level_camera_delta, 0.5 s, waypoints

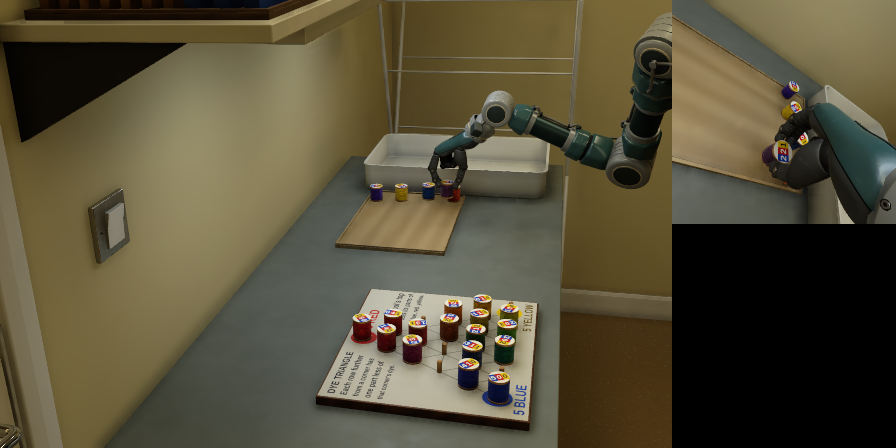R 251 634 1861, -5 100 3, -90 -5 44, 24, tips 15 27 124, 24 67 125, 6 67 125, -10 40 63, -21 39 57. Base. Camera 708, -1 37 93, 100 4 0

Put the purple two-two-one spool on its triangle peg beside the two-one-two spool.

R464453410500474500485t501515496i499492498m500493498r500500495l500500496 B500500500
